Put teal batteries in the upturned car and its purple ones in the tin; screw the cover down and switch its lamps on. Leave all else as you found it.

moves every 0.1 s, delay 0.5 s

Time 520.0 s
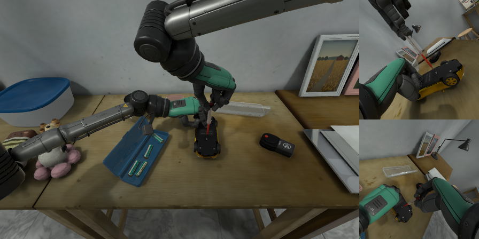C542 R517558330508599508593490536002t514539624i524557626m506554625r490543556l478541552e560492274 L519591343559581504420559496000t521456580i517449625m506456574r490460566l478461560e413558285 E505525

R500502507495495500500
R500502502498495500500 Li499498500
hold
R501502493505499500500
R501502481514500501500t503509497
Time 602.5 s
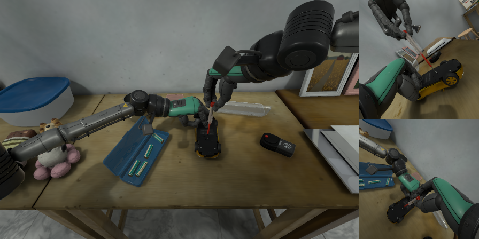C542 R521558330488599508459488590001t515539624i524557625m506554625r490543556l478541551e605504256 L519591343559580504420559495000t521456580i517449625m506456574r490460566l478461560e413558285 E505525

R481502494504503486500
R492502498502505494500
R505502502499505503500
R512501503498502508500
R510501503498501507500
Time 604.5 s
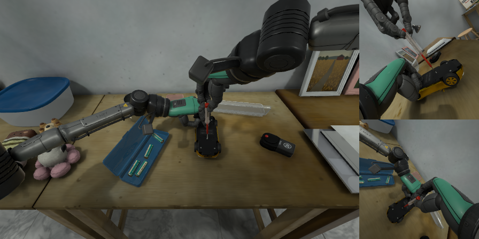C542 R516558329501599512458490590001t515539624i524557626m506554625r490543556l478541551e599501259 L519591343559581504420559495000t521456580i517450625m506456574r490460566l478461560e412558285 E505525

R497502500500495499500
R487502496502499490500
R478502493504501483500
R481502494504506486500
R491502497503511494500e482483507
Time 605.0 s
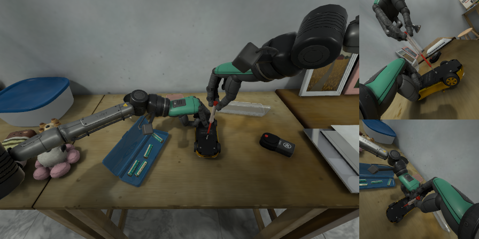C542 R522558331484598507452486587001t515539624i524557625m506554625r490543556l478541551e608507254 L519591343559581504420559495000t521456580i517450625m506456574r490460566l478461560e412558285 E505525

R499501500501510499500
R502499501500505501500
R512500504497501509500
R521500506495499516500
R520500506496493514500
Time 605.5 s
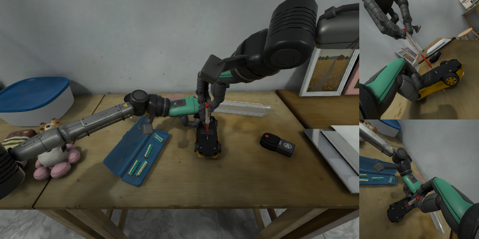C542 R516559329501599511453491588001t515539624i524557626m506554625r490543556l478541551e601502259 L519591343559580504420559495000t521456580i517449625m506456574r490460566l478461560e413558285 E505525

R510500503499488507500
R501500501501491502500
R497500500501496499500 Li499497500
R487499496502499491500 Li499497500
R478500493504500483500e474474515
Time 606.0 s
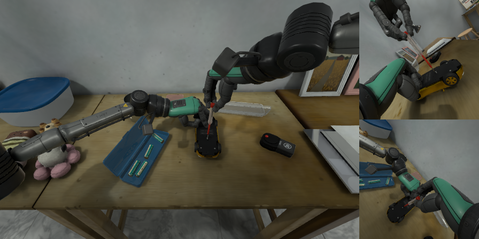C542 R521559330488599507459488591001t515539624i524557626m506554625r490543556l478541551e605504256 L519591343559580504420559495000t521456580i517450625m506456574r490460566l478461560e413558285 E505525

R481500494504503486500
R492500498503506494500
R506499502500505504500 Li499497500
R512499503498502508500
R510500503498501507500
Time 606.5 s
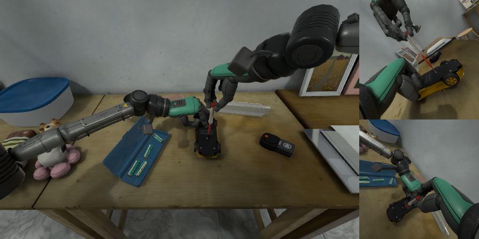C542 R519559330491599508449489585001t515539624i524557626m506554625r490543556l478541551e606507255 L519591343559581504420559495000t521456580i517450625m506456574r490460566l478461560e412558285 E505525

hold
R500500501
hold
hold
hold
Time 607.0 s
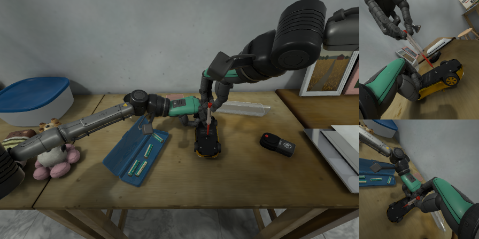C542 R518559330494599509454489588001t515539624i524557626m506554625r490543556l478541551e603502257 L519591343559581504420559495000t521456580i517450625m506456574r490460566l478461560e412558285 E505525

R500498500
R500497499
R500496499
R500496500499501500500
R500497500500507500500
R500499500500514500500
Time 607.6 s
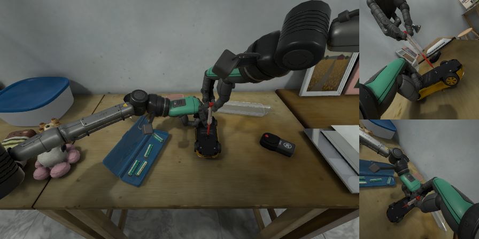C542 R519559330493599509455489588001t515539624i524557626m506554625r490543556l478541551e604503256 L519591343559581504420559495000t521456580i517449625m506456574r490460566l478461560e412557285 E505525

R499501499500523500500e486485505
R498501499500531500500
R498500499501538499500
R498501499501542499500e461479517
R498500500501541499500
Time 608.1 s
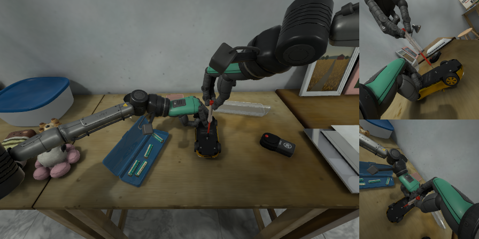C542 R519557330494599510460489591001t515539624i524557626m506554625r490543556l478541551e603503256 L519591343559581504420559495000t521456580i517449625m506456574r490460566l478461560e412557284 E505525

R498500500501537499500
R498500499500529499500e465491513
R498500499500522499500
R499500500500512499500
hold
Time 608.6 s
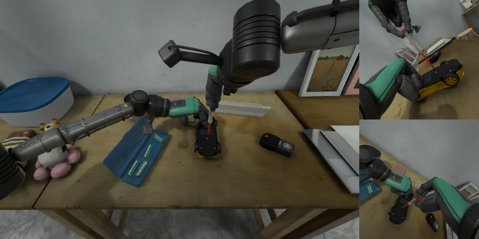C542 R519557329500599512518488598001t515539624i524557626m506554625r490543556l478541551e592494262 L519591343559581504420559495000t521456580i517449625m506456574r490460566l478461560e412558285 E505525

Li500498500
hold
hold
R500499500500496501500
R500499500501493501500 Li499498500
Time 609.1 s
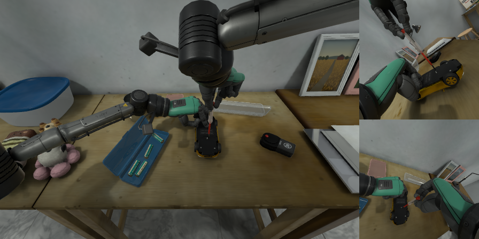C542 R518557329506599512554487583001t515539624i524557626m506554625r490543556l478541551e577490268 L519591343559581504420559495000t521456580i517449625m506456574r490460566l478461560e413558285 E505525

R500500500501491502500
R500500501501491501500
R500500500500494501500
R500500500
hold
hold
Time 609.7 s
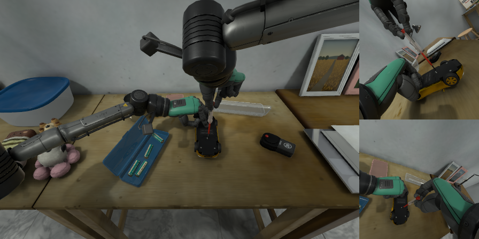C542 R518557329505599512550487586001t515539624i524557626m506554625r490543556l478541551e579490267 L519591343559580504420559495000t521456580i517450625m506456574r490460566l478461560e412558285 E505525

hold
R500500501
Li499497500
R501501501
hold
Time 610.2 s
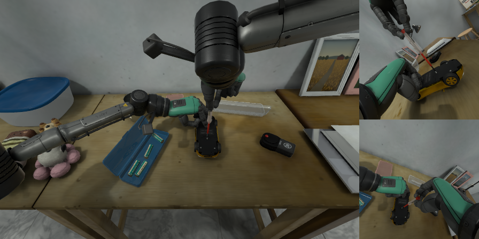C542 R518558329502599513543487589001t515539624i524557626m506554625r490543556l478541551e582491266 L519591343559581504420559495000t521456580i517450625m506456574r490460566l478461560e412558285 E505525

hold
hold
hold
hold
hold
hold
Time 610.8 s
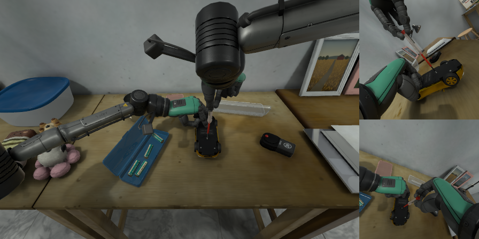C542 R518558330502599513543487589001t515539624i524557626m506554625r490543556l478541551e582491266 L519591343559581504420559495000t521456580i517450625m506456574r490460566l478461560e412558285 E505525

R500501500
R500502500
hold
R500502500
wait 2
R495502505497500496500
R491502508494500493500
R492502507495503494500e478497508
R496502503498505497500
R500501500500504499500
R503502499501502501500
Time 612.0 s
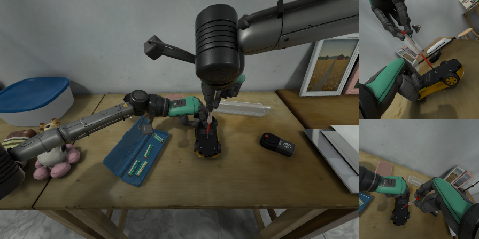C542 R518558330502599513543487589001t515539624i524557626m506554625r490543556l478541551e582492266 L519591343559581504420559495000t521456580i517450625m506456574r490460566l478461560e412558285 E505525

R511502493506501508500
R518502486511499513500
R516502487509494511500
R508502493504490505500 Li500498500
R501502499501492501500
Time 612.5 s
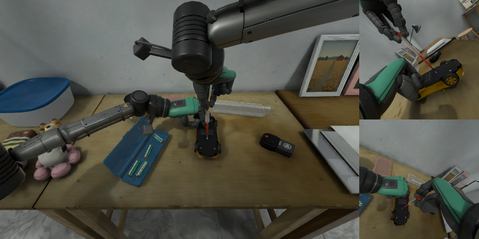C542 R516559332510599508546489588001t515539624i524557626m506554625r490543556l478541551e574491270 L519591343559581504420559495000t521456580i517449625m506456574r490460566l478461560e413558285 E505525

R498502502499497499500
R490501510494499492500e477494510
R483501516489500487500e459493518 Li499498500
R485501513490503489500
R493502505496505495500
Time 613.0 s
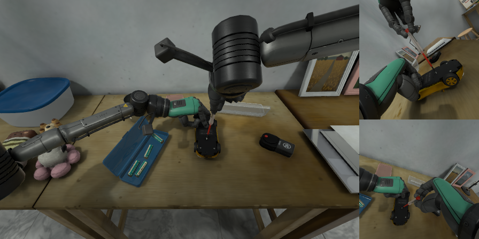C542 R520559328495598519542485590001t515539624i524557626m506554625r490543556l478541551e588492263 L519591343559581504420559495000t521456580i517450625m506456574r490460566l478461560e412558285 E505525

R505501497502504502500
R510501492506502506500
R509502494505501506500
hold
hold
